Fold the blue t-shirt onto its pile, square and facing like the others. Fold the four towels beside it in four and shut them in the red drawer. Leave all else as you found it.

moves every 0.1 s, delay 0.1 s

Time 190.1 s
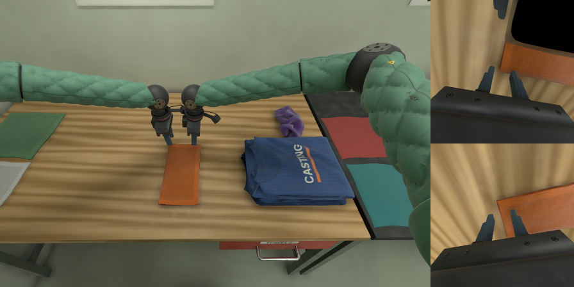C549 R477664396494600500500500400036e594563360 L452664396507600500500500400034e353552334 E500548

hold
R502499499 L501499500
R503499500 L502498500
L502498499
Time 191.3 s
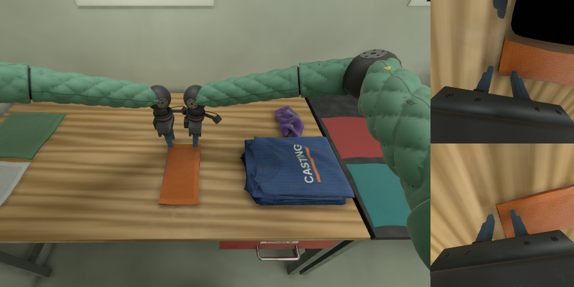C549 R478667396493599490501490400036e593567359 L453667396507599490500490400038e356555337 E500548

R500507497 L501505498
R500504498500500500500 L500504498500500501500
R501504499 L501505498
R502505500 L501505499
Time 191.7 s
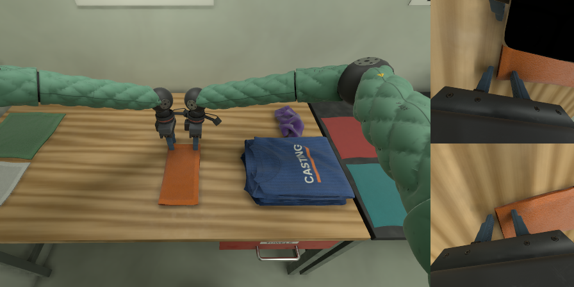C549 R478671395493599485501485401039e592571359 L454671395507599485500485401038e358558338 E500548

R501505499500500500495 L501505499500500500495
R501503498499500500500 L501503499499500500500
R501503497498500500490 L501503498498500500491
R501503496497500500500 L501503496496500500500e509506506
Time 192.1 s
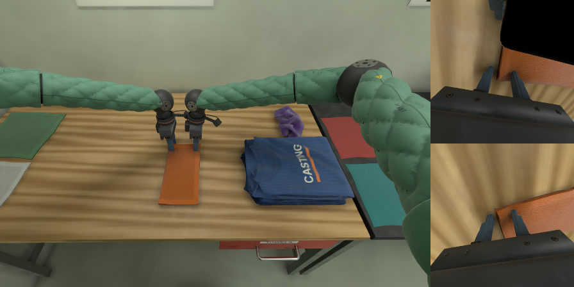C548 R478673396493599485501485401034e591572360 L453672396507599485500485401036e358559339 E500548

R501502496496500500495 L501502495496500500495
R501503494495500500500 L501503494495500500500
R501502494495500500495 L501502493495500499494
R501503493494500500500e492510500 L501503492494500499500
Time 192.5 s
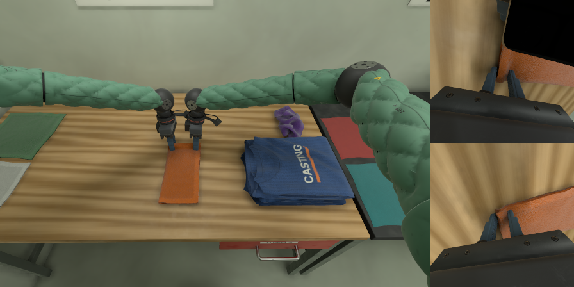C548 R478672395493598480501480402025e591573359 L453672395507598480500480402025e359559339 E500548

R501503493493500501494e492511500 L501503493493500500495
R501503492493499501500 L501503492492500500500
R501503494494499500496 L501503492493501500494
R501504493496500500500 L501504492
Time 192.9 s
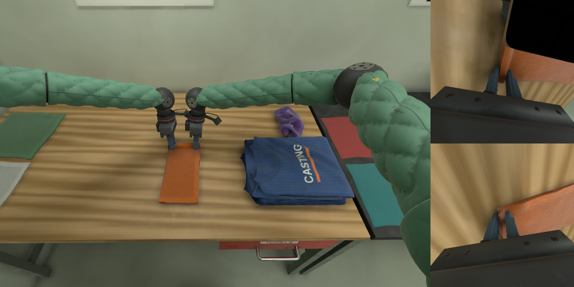C549 R478672394493596473501473404015e590574359 L454672394507596473500473404016e361560340 E500548

R501504493498500500496 L500504493498500500493
R501504493
L501504494498500500494
L501504494498500500494
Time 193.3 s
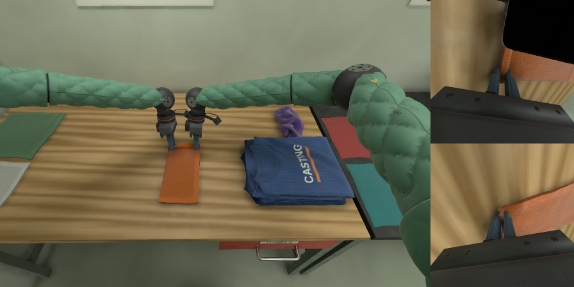C549 R478672393493595470502470405008e590575359 L453672393507595470499470404012e361561340 E500548

L501504494498500500494
hold
hold
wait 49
R501498494501500500500 L501498493501500500500
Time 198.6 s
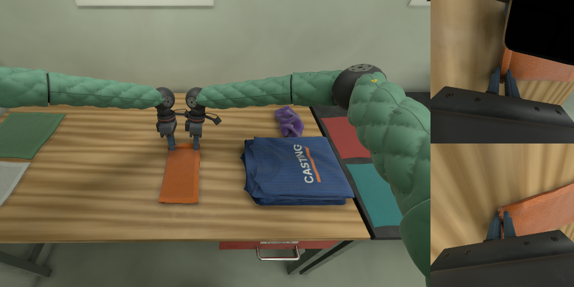C549 R478672393493595470502470405008e590575359 L454672393507595470499470405012e361561340 E500548

R501491492504500500500 L501492491504500500500
R501482491508500500500 L500483490508499500500e492490495
R501475489510501501500 L500475490510499500500e489483493
R501474487511501501500 L501473488511500500500
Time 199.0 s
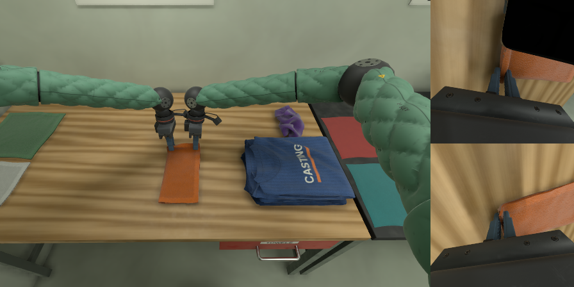C549 R478668390493597478501478403008e593571358 L454668389507597477500477403011e358558337 E500548

R501477485511500500500e505480501 L501476486511500500500
R501478484511500500500 L501479483511500500500
R500480482510500500500 L501481482511499500500
R501483480510500500500 L501483479511499500500
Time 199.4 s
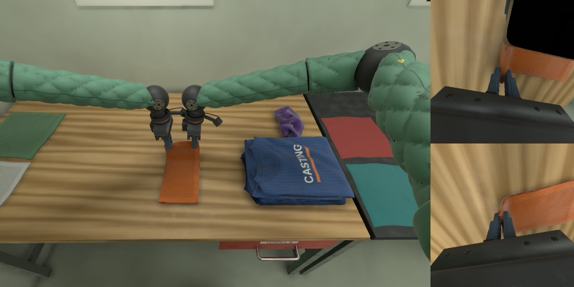C548 R478659385493600493501494400007e597562359 L454659384507599493500493400011e350550333 E500548

R501484478511501500500 L501483479511500500500
R502485477511501500500 L501485477510500501500
R501487475511500500500e501490500 L501487475510500501500
R501489475511500500500e498489501 L501489475511500500500
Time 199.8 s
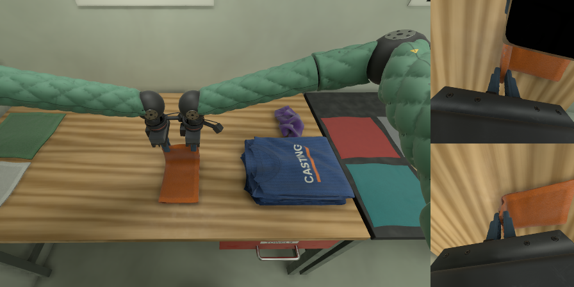C548 R478653376493599509500509400007e600555358 L454653376507599508501508400011e344547327 E500548

R501491474510500500500 L501492475511500500500
R501495473510500500500 L500496473510499500500
R501495474511501500500 L501495474510499501500e492504493
R501498474511501500500 L501498474511500501500e494507494
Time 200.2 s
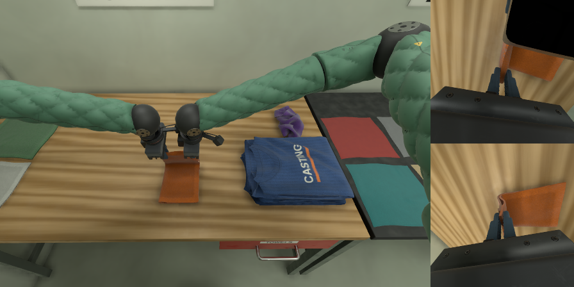C548 R478650366493597524500524403007e600551359 L453650366507597523502523403011e339547322 E500548

R501500474511500500500 L501500474511500500500e494511493
R502502473511500500500 L501502473511500500500e493515493
R501502473511500500500 L501502473511499500500
R501505474511501500500 L501505474511499500500
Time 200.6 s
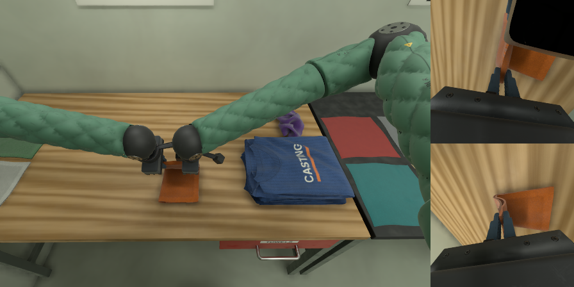C548 R479650355493592539499539408007e597552360 L454650355507592538501538408011e336550318 E500548

R501508475511501500500e481514504 L501508476511500500500
R502512476512500500500e478515504 L501511476511500500500
R501512478512500500500 L501512477512500501500
R501515479512501500500 L501515478513499501500
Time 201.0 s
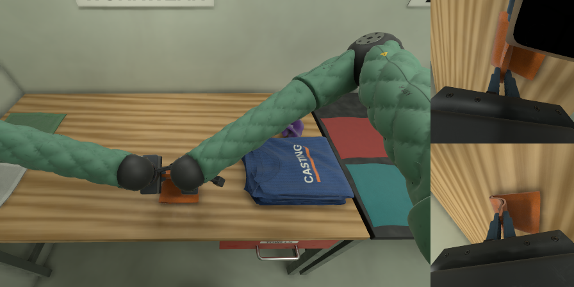C548 R479654346493584553499553415007e590558362 L454654346507585552502552415011e334559317 E500548

R501516481513501500500 L501516481513499500500
R501518483514500500500 L501518484513500500500e501536493
R501519486513500500500 L501518487513500500500e499540488
R501516490510501500500 L501516490511499500500e499535489
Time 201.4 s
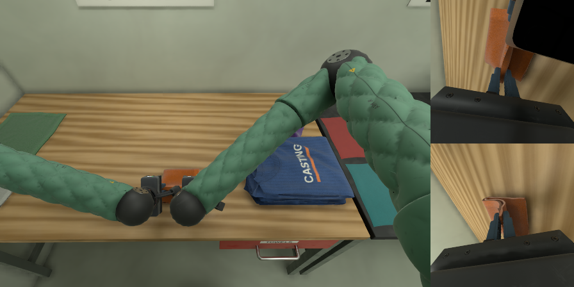C548 R479661339493573568498568426007e579568363 L454661339506574567502567426011e335573315 E500548

R501512493508501500500 L501512493508499500500
R502505497 L501505496504500500500
hold
hold
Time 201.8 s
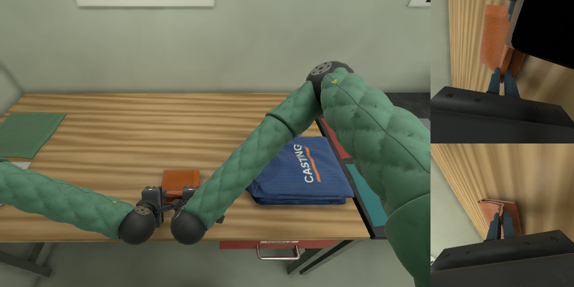C548 R479666337493567574498574433007e573575363 L454666337506567574503574433011e336584312 E500548

hold
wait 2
R501499498
L501499499
hold
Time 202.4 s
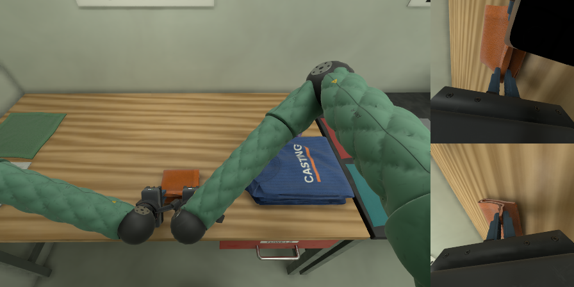C548 R479666337493567574498574433007e573575363 L454666337506567574503574432011e336584312 E500548

hold
R501498499499500500509 L501498499500500500510
R501497499498500500518 L501497499499500500515
R501497499 L501497499498500501500
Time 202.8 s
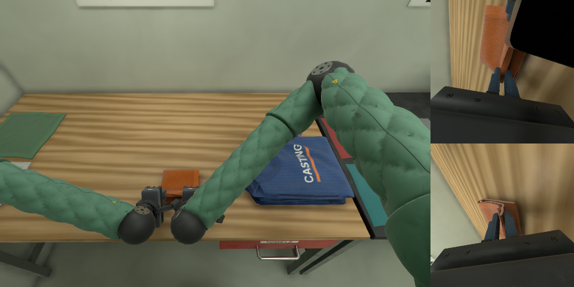C548 R479666337493568573498573432023e573575363 L454666337506567574503574432010e336584312 E500548

R500497499499500500503 L501497499498500501511
R500498499499500500500
R501497498498500500500 L501498498499500500500
R501495493496499500500 L501495494496500500500
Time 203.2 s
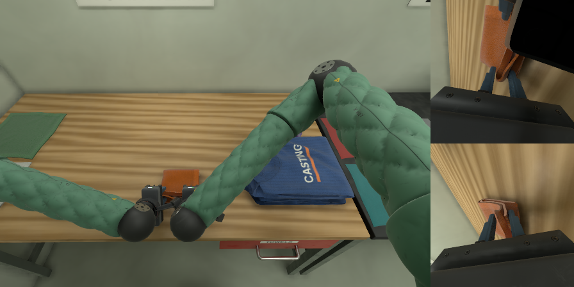C548 R479665337494569572498572431028e574574363 L454665337506569572503572431029e336583313 E500548

R501491489492499500500e509492500 L501493492493500500500
R501486485488500500500e513489500 L501494493494500500500
R501482485486500500500e517488499
R501487490491500500500e513491500
